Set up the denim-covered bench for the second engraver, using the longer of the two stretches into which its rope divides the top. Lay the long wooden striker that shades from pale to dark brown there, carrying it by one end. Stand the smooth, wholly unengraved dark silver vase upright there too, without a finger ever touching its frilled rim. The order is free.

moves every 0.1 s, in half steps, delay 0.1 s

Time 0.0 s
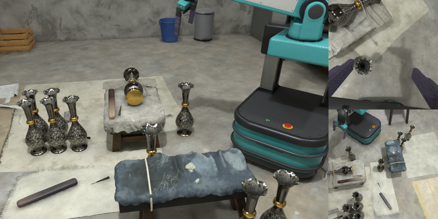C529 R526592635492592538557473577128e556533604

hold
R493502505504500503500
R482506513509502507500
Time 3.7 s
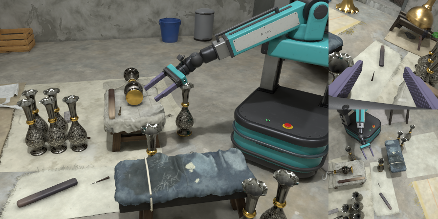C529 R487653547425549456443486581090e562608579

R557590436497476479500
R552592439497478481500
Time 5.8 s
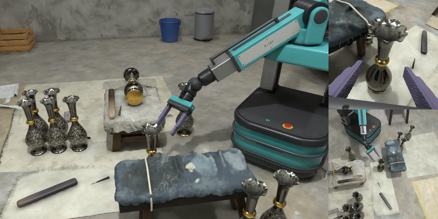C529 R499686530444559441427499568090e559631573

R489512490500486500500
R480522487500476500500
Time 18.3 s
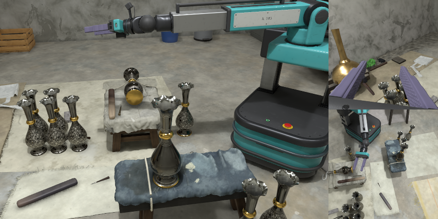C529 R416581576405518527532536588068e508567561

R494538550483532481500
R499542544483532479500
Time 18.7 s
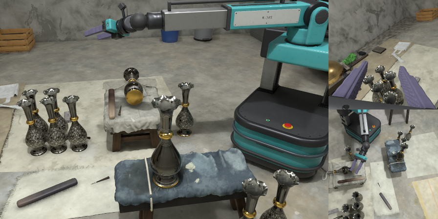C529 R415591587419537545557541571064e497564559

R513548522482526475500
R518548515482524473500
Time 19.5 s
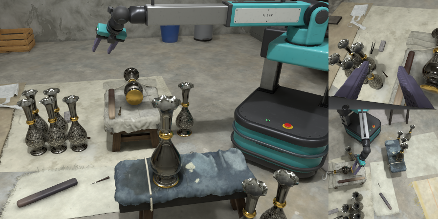C529 R424610588457575551589525538064e479558556

R533528473482512471500
R529522472486510475500
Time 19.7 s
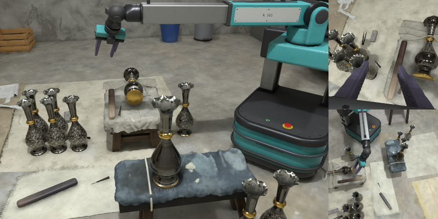C529 R428613585468582547593518532064e475556555

R524516477489506480500
R517508482490504484500
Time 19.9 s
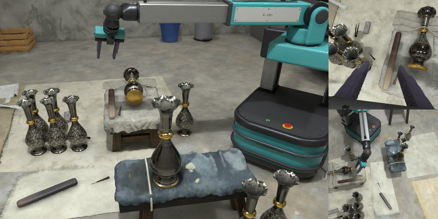C529 R430614582475586545595512529064e472555555

R510504489493504491500
R505502495
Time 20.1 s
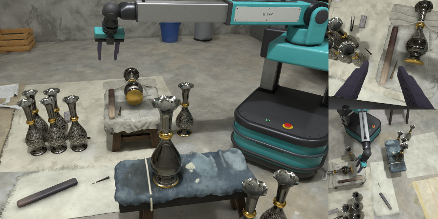C529 R431615581479588543596510528064e471555555

hold
hold
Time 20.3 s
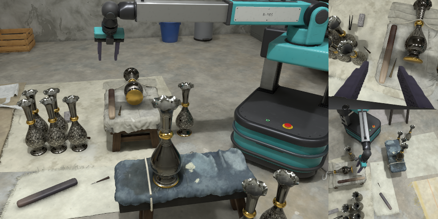C529 R432615581479588542596509527064e471554555

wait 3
R500504500
R500512500e500512502
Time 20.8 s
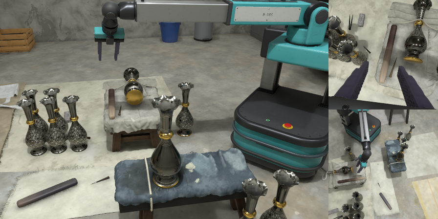C529 R432615581479588542596509527064e471555555

R500524500e500524502
R500534500e500534502
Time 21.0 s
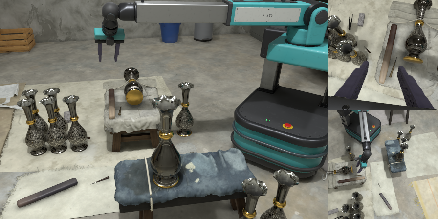C529 R432618581479588542596509527064e471557555

R498540500e498540500
R498546500e498546500
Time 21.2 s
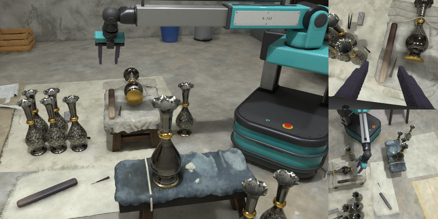C529 R432621581479588542596509527064e471559555

R500550500e498550502
R500546500e500546500
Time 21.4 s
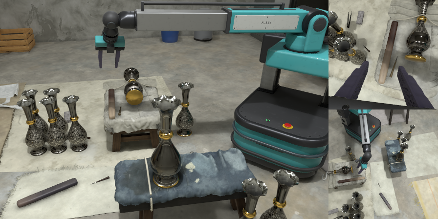C529 R431626581480588542596509527064e471564555

R500542500e500542502
R500538500e500538500
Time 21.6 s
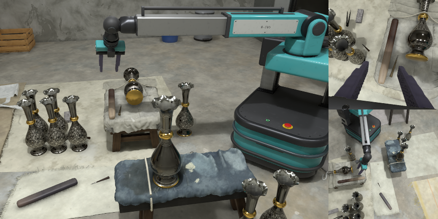C529 R432632581479588543596509527064e471571555

R500534500e500534500
R500530500e500530502
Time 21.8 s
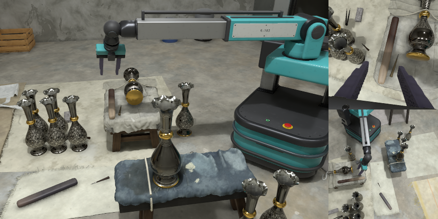C529 R432635581479588543596509527064e471574555

R500526500e500528502
R500536500e500538502
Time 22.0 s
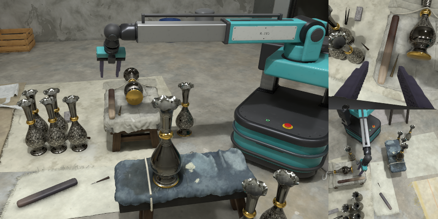C529 R432638581479588542596509527064e471576555

R500544500e500544500
R500538500e500538500
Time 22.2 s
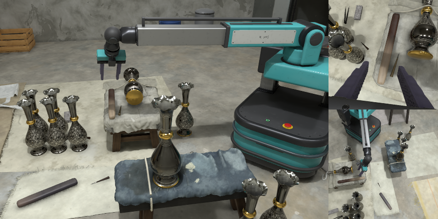C529 R432643581480588542596509527064e471582555

R500536500e500538500
R500542498e500542500
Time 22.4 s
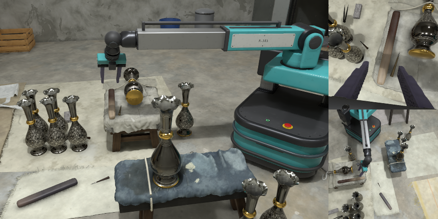C529 R432647581479588543596509527064e471586555

R500540498e500540500
R500538500e500540500
